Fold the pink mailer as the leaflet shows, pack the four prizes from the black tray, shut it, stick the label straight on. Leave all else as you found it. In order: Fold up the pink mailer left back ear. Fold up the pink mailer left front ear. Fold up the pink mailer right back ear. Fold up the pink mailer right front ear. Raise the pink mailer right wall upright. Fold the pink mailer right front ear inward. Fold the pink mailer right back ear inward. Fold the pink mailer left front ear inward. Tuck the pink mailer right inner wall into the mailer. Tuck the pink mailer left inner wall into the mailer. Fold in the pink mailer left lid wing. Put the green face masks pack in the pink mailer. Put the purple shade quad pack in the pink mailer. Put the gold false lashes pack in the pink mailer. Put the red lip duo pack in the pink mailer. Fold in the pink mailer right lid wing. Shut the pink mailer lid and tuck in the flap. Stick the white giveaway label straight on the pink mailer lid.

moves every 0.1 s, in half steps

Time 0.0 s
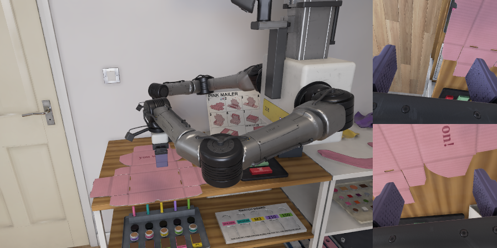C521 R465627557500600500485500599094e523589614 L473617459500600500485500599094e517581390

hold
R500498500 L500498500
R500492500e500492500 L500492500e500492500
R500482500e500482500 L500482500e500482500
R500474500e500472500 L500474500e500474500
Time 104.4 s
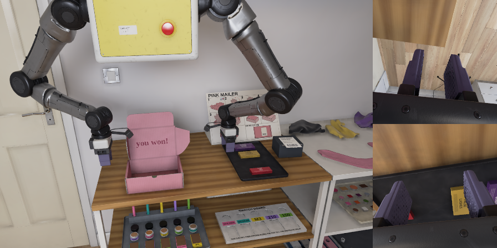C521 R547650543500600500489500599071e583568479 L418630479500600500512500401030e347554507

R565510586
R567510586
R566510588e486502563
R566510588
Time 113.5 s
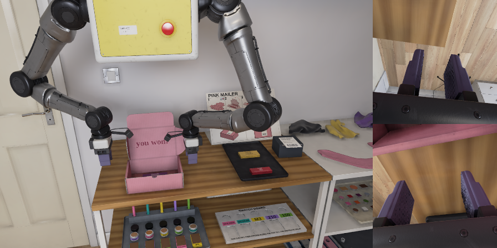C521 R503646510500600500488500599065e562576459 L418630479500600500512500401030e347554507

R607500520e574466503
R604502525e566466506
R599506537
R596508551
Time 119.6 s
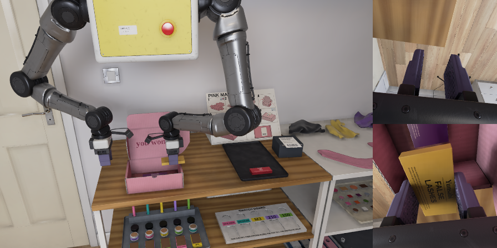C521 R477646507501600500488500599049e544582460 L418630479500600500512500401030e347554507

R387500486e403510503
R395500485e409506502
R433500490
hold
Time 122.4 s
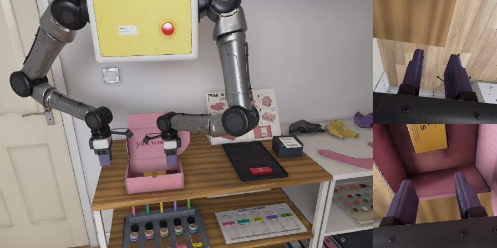C521 R481646507500600500488500599051e542582460 L418630479500600500512500401030e347554507

R609500514
R607500514
R607500514e579472495
R607500514
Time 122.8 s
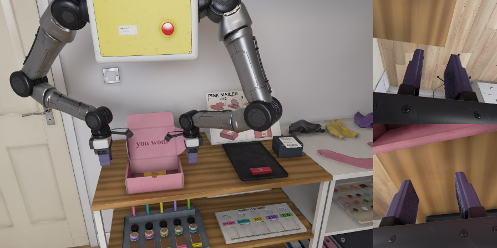C521 R501646510500600500488500599051e560577459 L418629479500600500512500401030e347554507

R607500514500502500497
R607502514
R607504512
R606508510
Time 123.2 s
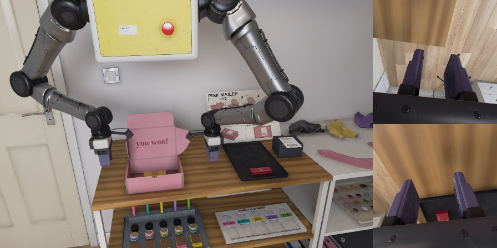C521 R524647512500600500489500599048e577569459 L418630479500600500512500401030e347554507

R606510510
R606512508e556456503
R608514506
R606514504
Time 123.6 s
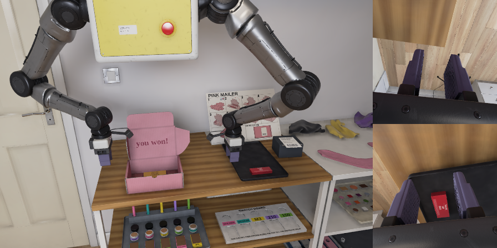C521 R549650514500600500489500599048e590559460 L418630479500600500512500401030e347554507

R606514506
R606514506
R606514506
R606512506
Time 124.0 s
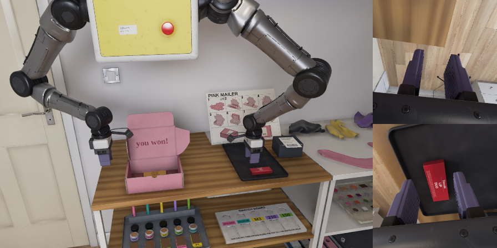C521 R572653515500600500489500599048e599550464 L418630479500600500512500401030e347554507

R600512505e525472514
R564508504
hold
hold
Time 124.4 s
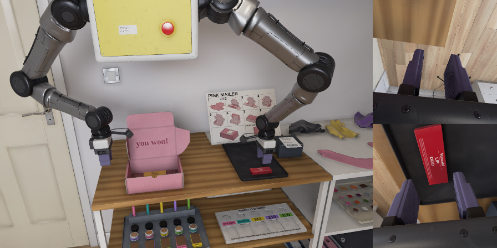C521 R583654515500600500489500599048e603546466 L418630479500600500512500401030e347554507

R498500500
R498508500500502498497
R492544501500500500500
R486578503
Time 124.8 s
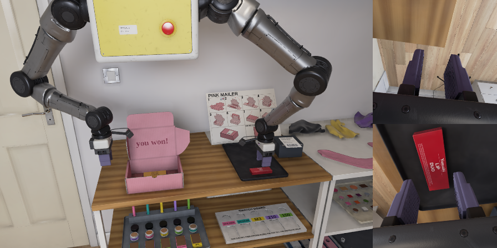C521 R582660515500600500489500599048e601549466 L418630479500600500512500401030e347554507

R486572503
R494542499
R502520498
R502510500
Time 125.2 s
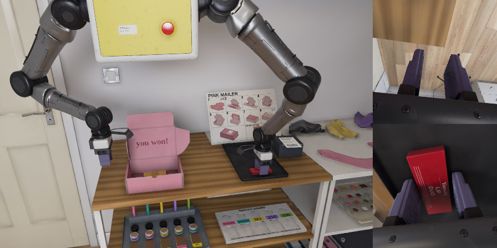C521 R581669516500600500489500599045e594557468 L418630479500600500512500401030e347554507

hold
hold
R500500500500500500496
hold
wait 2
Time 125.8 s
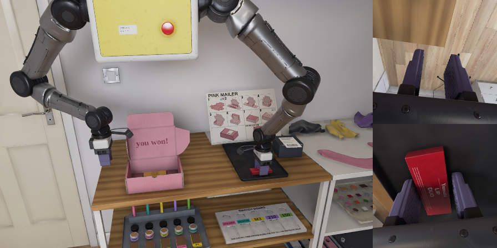C521 R581669516500600500489500599041e594557469 L418630479500600500512500401030e347554507

R500500500500500500496
hold
R500500500500500500496
hold
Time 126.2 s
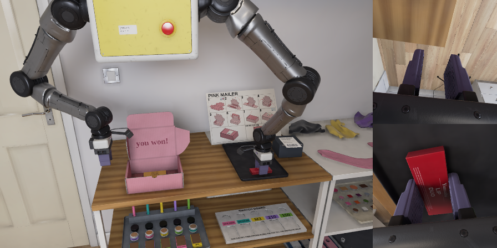C521 R581669516500600500489500599035e594557469 L418630479500600500512500401030e347554507

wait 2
R500492500500500500496
R498456500
R494420499
R470412497
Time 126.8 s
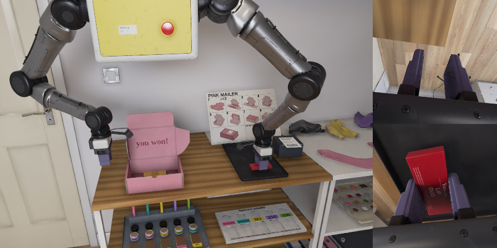C521 R580663516500600500489500599035e599551467 L417629479500600500512500401030e347554507

R436430496e514478477
R408458494
R396478493
R392488494
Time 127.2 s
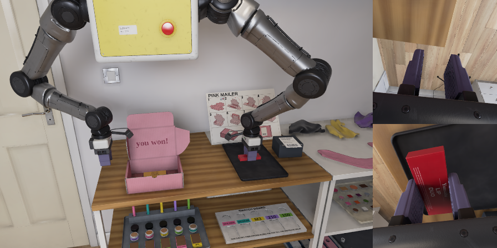C521 R566650515500600500489500599035e598551462 L418630479500600500512500401030e347554507

R392490494
R394490494
R394490492
R394492494e437550490
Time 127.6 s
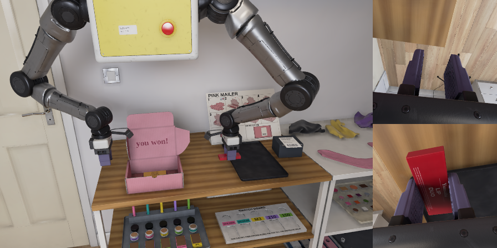C521 R544648514500600500489500599035e588561460 L418630479500600500512500401030e347554507

R392492492500498500500e431550490
R392494490
R395496489
R395498489
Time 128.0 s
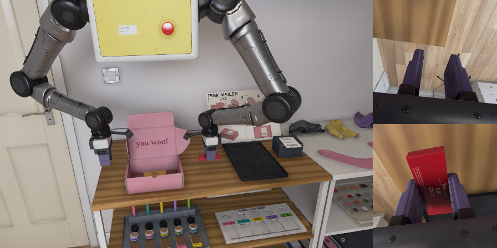C521 R518646512500600500488500599035e573571459 L418630479500600500512500401030e347554507

R393500486
R393500486
R395500487
R395500487
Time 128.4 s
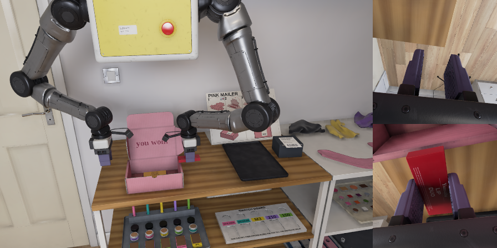C521 R496646509500600500488500599035e556578459 L418630479500600500512500401030e347554507

R395500485
R395500487
R395500487
R395500487e407510502
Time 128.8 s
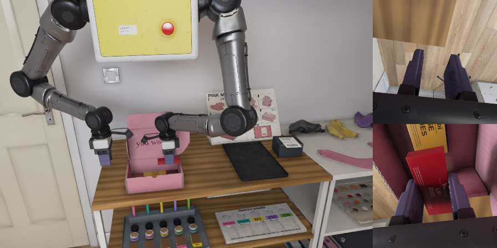C521 R473647506500600500488500599035e538582460 L418630479500600500512500401030e347554507

R401500487
R437500490
hold
R502500500
